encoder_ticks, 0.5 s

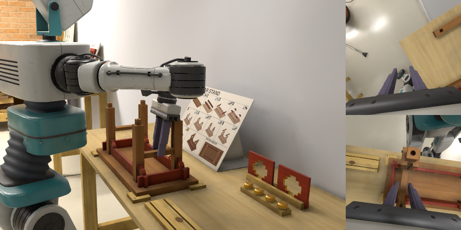R joints 96 72 -99 130 -81 89 74, 297 -275 116, -17 5 -98, 29 96 0, 33. L joints 102 95 -94 125 -87 97 -100, 309 420 159, 0 0 -100, 77 -64 0, 43. Torso joints 339. Base. Camera -432 -1102 494, 68 70 -22, 72 -69 1
3137,2869,921,3528,1122,3059,2894,33,3203,3132,981,3472,1063,3151,915,43,339,0,0,2048

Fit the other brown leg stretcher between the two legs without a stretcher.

3258,2862,959,3516,1250,3152,2907,33,3204,3132,983,3472,1064,3154,914,43,338,0,0,2048
